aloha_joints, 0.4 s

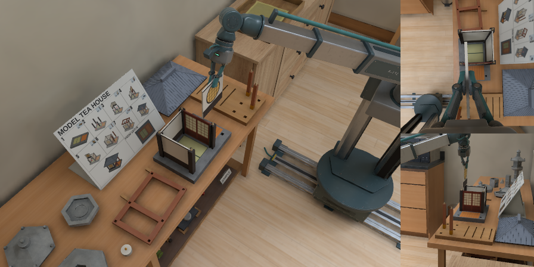R joints 55 108 184 184 21 -92 -51, 602 -644 355, 44 0 -90, 0 -100 0, 4. Torso joints 573. Base. Camera 1373 -176 1182, -52 -35 -78, -56 83 0
[0.958, 1.886, 0.184, 0.184, 0.366, -1.613, -0.893, 0.04, 0.573, 0.000, 0.000, 0.000]

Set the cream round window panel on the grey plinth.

[0.840, 1.883, 0.205, 0.205, 0.333, -1.567, -0.799, 0.00, 0.573, 0.000, 0.000, 0.000]
